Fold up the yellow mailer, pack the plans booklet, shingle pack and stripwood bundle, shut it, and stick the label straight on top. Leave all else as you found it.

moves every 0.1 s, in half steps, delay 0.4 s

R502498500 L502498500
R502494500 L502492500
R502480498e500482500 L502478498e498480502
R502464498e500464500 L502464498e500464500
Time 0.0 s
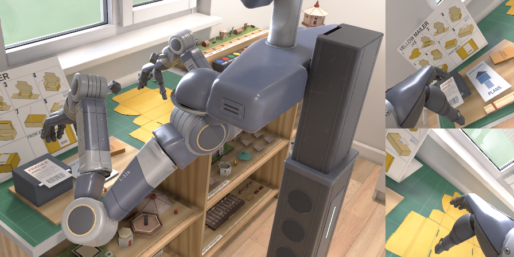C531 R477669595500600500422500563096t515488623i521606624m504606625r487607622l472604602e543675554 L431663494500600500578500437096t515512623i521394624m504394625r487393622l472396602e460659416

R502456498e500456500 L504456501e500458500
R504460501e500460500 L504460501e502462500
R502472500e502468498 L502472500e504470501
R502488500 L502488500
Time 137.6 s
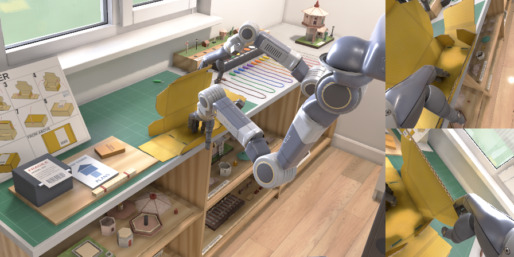C531 R531670631498600502403498525031t515524624i521570625m504569625r488570621l473572609e622655604 L525703576500600496519496402096t515510623i521398625m502384623r487396622l472398603e569674493

R594520509502484521500t500496500i500504500m500503500l500503500 L510480502489486496500t500498500m502521502
R594520508504484521500t500496500i500504500m500503500r500504500l500504500 L507482514494474499500t500501500m500501500
R591524507503484523500t500496500i500504500m500503500r500504500 L508490518498466500500m499489499
R583530503501482523500t501496500i500503500m500504500r500504500l500504500 L506496520500464500500m498486498
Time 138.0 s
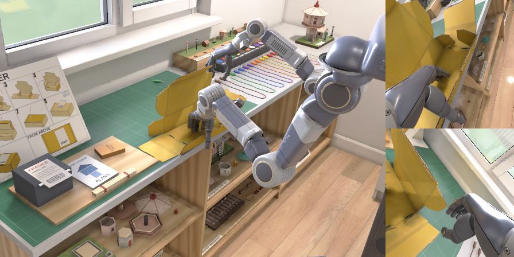C531 R542671640493600502403493522034t515522624i521571625m504572626r488572621l472574609e633662604 L525701576501600494519494402096t515509624i521397625m505399626r487396622l472398603e568674494

R564538499499480522500i500503500r500503500 L504500521500468500500m499490498
R542546494499478522500t500497500i500503500m500503500r500503500l500503500 L500504518500474500500
R528552492499476522500 L498516510500490500500m500498500
R522552490499476522500t500497500i500503500m500503500r500503500l500502500 L493526503500506500500
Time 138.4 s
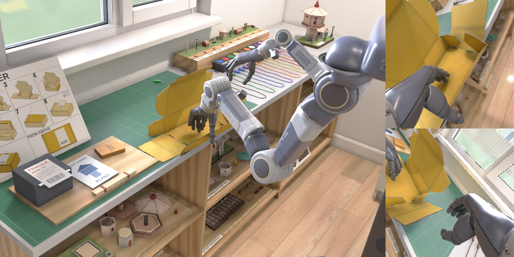C531 R562676642475597502404475509043t514518624i521576625m504576626r488577621l472579609e649672594 L527699579504600491539490409094t515510623i521397625m505404627r487396622l472398603e569673496

R520554490497476522500i500502500m500502500r500502500l500502500 L495530497500510500500
R518550492498478520500i500501500 L497532493498508500500
R509530494499488512500 L499532494496506497500t500498501
R500510498501496504500 Lt499497501
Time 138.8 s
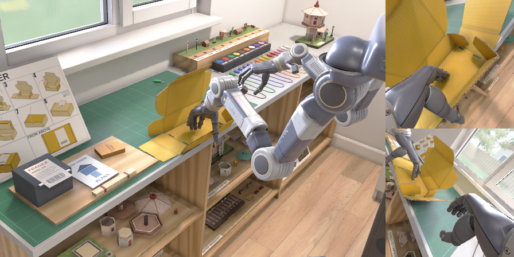C531 R570686641458591496410458493050t515515624i521579625m504579626r488580621l472582609e654676587 L527701582505599491551490415096t515511623i521397625m504396625r487396622l472398603e569673498

Lm500498502
Lt499496501m500497502
Lt499496501m500496502
hold
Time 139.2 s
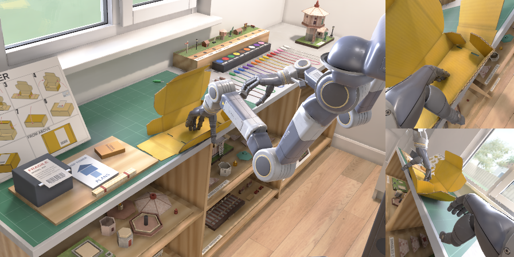C531 R573694639448585489417447483053t515513624i521581625m504581626r488582621l472584609e655676586 L525702583502600494547494412096t516512623i521397625m504398624r487396622l472398603e569673497

Lm500495502
R498498500 Lt499498500m500494502
hold
Lt499498500m499493502
